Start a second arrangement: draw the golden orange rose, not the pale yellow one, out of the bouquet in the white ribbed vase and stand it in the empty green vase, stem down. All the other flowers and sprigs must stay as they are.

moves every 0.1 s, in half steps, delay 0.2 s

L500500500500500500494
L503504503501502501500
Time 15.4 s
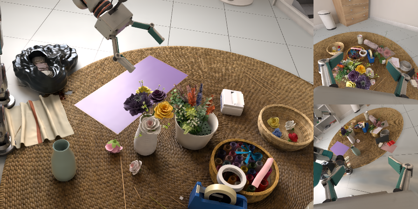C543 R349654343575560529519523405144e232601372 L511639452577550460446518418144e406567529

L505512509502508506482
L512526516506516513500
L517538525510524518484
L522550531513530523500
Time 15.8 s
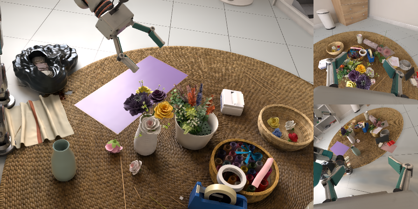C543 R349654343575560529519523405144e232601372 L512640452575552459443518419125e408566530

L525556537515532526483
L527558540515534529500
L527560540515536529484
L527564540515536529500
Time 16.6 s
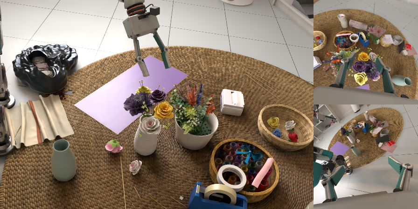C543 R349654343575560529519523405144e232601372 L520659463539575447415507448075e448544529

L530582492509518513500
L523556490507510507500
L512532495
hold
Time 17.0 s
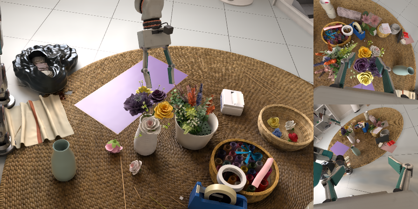C543 R349654343575560529519523405144e232601372 L525673463523582447408500461075e465549518

hold
hold
L500502497
L503512492
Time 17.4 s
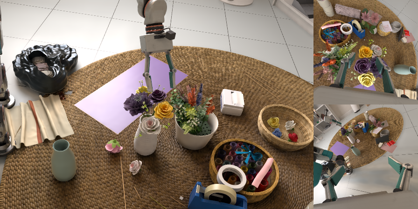C543 R349654343575560529519523405144e232601372 L526676463521583448408500462075e468552514

L509524484
L513540475
L517552468
L516556464
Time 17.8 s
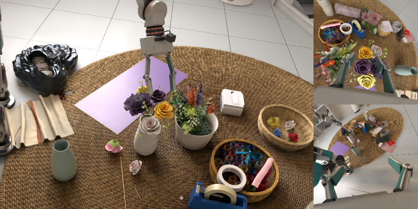C543 R349654343575560529519523405144e232601372 L526678461521583448408500462075e469553513

L516556464
L513548470
L510540475
L507532481
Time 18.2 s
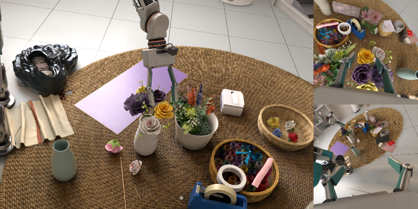C543 R349654343575560529519523405144e232601372 L529687456521582448407500462075e470562507

L505524485503500500493
L503516492
L502508493500500500485
L497504500
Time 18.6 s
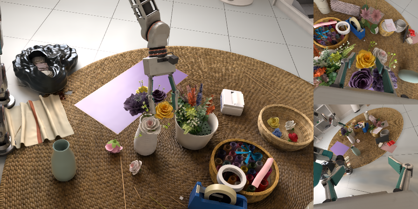C543 R349654343575560529519523405144e232601372 L530692452521583448407500462069e471568502

L496504498500500500490
L494502500500500500490
L494502500501500501490
hold
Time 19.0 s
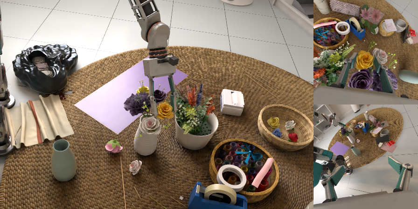C543 R349654343575560529519523405144e232601372 L530692452522583448407500462059e471569502

hold
hold
L497502500
hold
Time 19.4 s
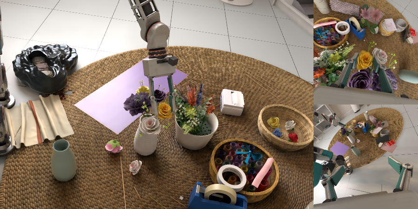C543 R349654343575560529519523405144e232601372 L530692452522583449407501462053e471568502

hold
L497488497
L500470494503500500500
L500448492
L500430492504500499500
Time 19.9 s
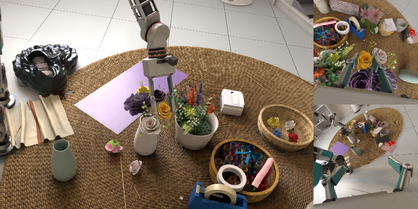C543 R349654343575560529519523405144e232601372 L530692452521583449407500462052e471568502

L499416490504500499500
L499404487506500500500
L498396486
L498390486
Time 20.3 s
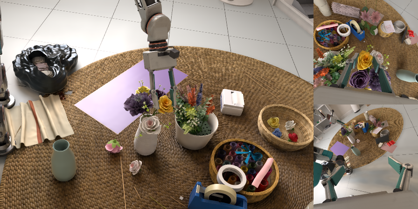C543 R349654343575560529519523405144e232601372 L530682451522584451408502462052e475557506

L498384486501504501500
L498378486501506501493e506386510
L497374484500510500500
L495372486500516500500e483398520
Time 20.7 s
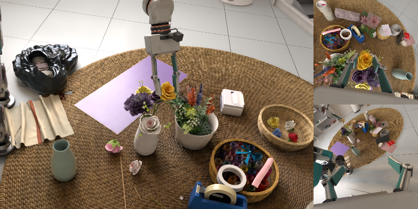C543 R349654343575560529519523405144e232601372 L529665449522585453408502462052e480538507

L495370486499520501500e465418533
L495370488499520501500e451440547
L496372493499520501500e440458553
L496370496500520500500e437468553
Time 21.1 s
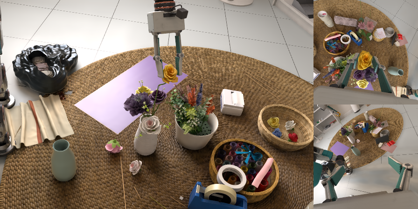C543 R349654343575560529519523405144e232601372 L528644446518586452405502469048e478520510

L496376496501520501500e441480548
L497394497501518501500e450492540
L499420496499514501500e463502528
L499452499499508501500e478506517
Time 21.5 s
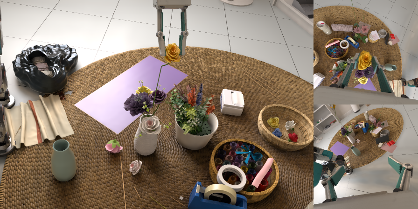C543 R349654343575560529519523405144e232601372 L527624445512586450402502480046e469513517

hold
hold
L501498501
hold
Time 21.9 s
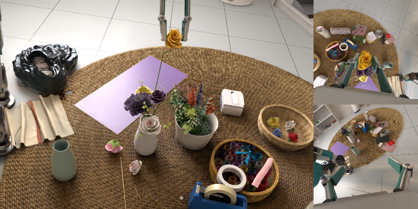C543 R349654343575560529519523405144e232601372 L527613444508586449401501486046e464513521

hold
L489500497500502500500e493506507
L469498490499504499500e481512514
L440494481499508499500e463524528
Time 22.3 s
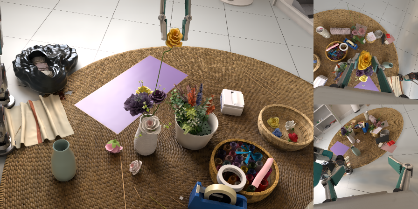C543 R349654343575560529519523405144e232601372 L527613444508586449401501486046e464513521

L411490472497514497500e445536538
L389490465497518497500e432550544
L375494462496520498500e425564545
L369502458496520498500e423578539
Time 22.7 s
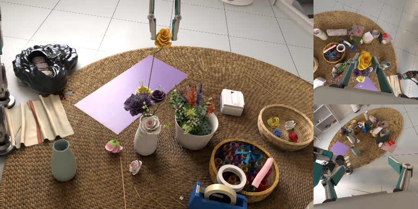C543 R349654343575560529519523405144e232601372 L517612441507585448400502491046e459516525

L365514457496520498500e432566531
L368530457497520497500e452548518
L374546454499520499500
L381560456500520500500
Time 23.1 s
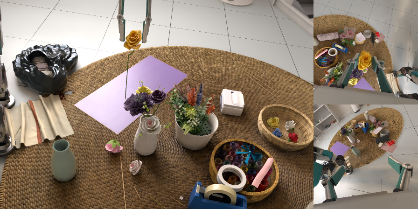C543 R349654343575560529519523405144e232601372 L496613435502584446400504502046e447527532

L385572455499518501500
L388578458499518501500
L388580458499518501500
L389582460501518501500
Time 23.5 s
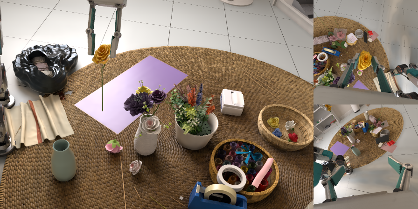C543 R349654343575560529519523405144e232601372 L476623427497584446401505512046e445532532

L392584460501518501500
L396582461500518500500
L400578463500516500500
L415566468500514500500
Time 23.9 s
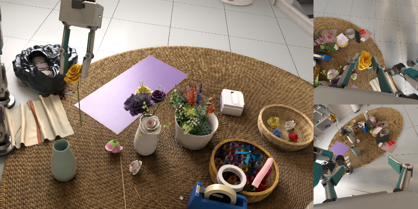C543 R349654343575560529519523405144e232601372 L459637421492584446403504522046e447543530

L432552475501512501500
L457534485
L476518492
hold
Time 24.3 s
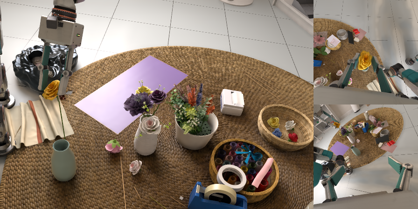C543 R349654343575560529519523405144e232601372 L445648416488584447404505529046e446556527

hold
hold
L500516500499500501500
L500532497
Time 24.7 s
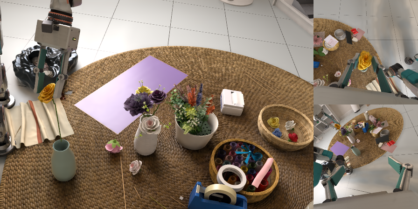C543 R349654343575560529519523405144e232601372 L443649415487584447405504530046e445559526

L499556490504500502500
L498572480508500500500
L499588472514500501500
L499598469516500499500
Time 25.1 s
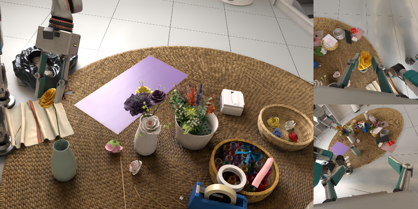C543 R349654343575560529519523405144e232601372 L443655414486584448405503530046e445561525

L499602469518500500500
L499602472518500500500
L499600474518500500500
L500598479517500498500
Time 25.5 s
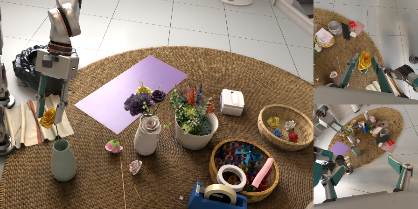C543 R349654343575560529519523405144e232601372 L443671409486588455405501530046e447575516

L498590483517500498500
L499578487514500498500
L500562492511500498500
L500552494510500499500
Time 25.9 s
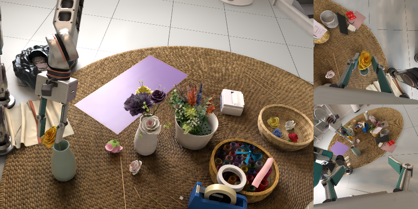C543 R349654343575560529519523405144e232601372 L443686406487592464405498530046e447587505

L499542496
L500532497506500500500
L500520497
hold
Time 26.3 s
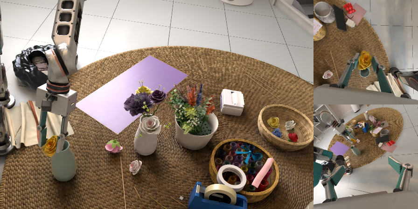C543 R349654343575560529519523405144e232601372 L443695405487594469405497530046e446592499

L500504500
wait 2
L500502500501500499540
L500502500501500499540
L500502500500500500540
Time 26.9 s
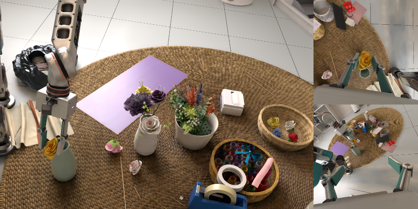C543 R349654343575560529519523405144e232601372 L443697404487594469405497530046e446594498

L500500500500500500533
hold
hold
L501490501
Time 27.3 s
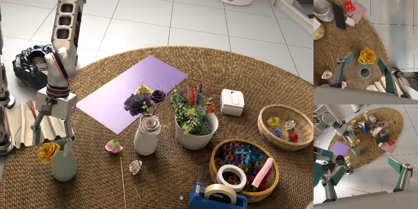C543 R349654343575560529519523405144e232601372 L443697404487594470405497530090e446594497

L501474504
L504452510
L506428516
L509408519496500501500
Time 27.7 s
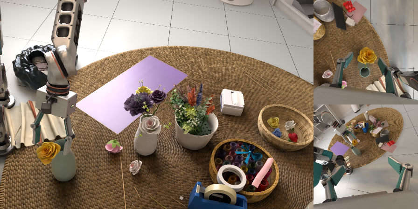C543 R349654343575560529519523405144e232601372 L443695405487595470405497530091e447593498

L509392519490500501500
L506382516482500500500e509426567
L505378512474500501500e496420573
L502388506472500501500e487424570
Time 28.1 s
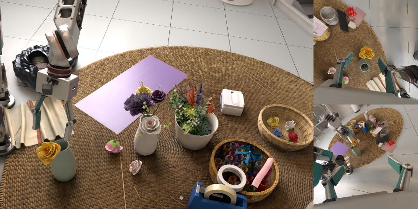C543 R349654343575560529519523405144e232601372 L444680408487594467405498530091e451585505

L504404504473502503500e487432557
L503432503480502502500e491450538
L503460500e494470524
Le497488511
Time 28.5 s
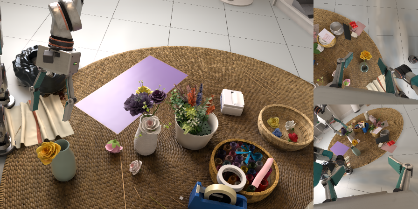C543 R349654343575560529519523405144e232601372 L445662409486588454405501531090e450573516

L500496500
hold
hold
hold
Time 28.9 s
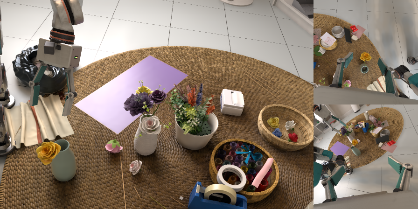C543 R349654343575560529519523405144e232601372 L445659409486586451405502531090e449569518

hold
hold
hold
hold
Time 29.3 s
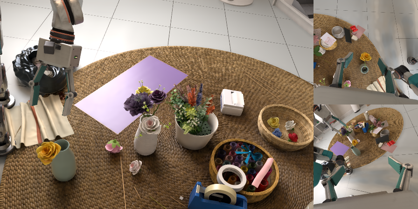C543 R349654343575560529519523405144e232601372 L445659409486586451405502531090e449569519

hold
hold
hold
hold
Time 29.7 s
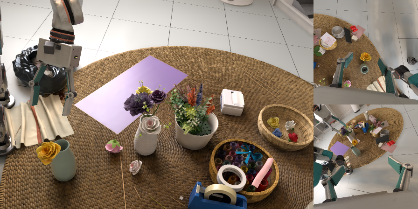C543 R349654343575560529519523405144e232601372 L445659409486586451405502531090e449569519

done
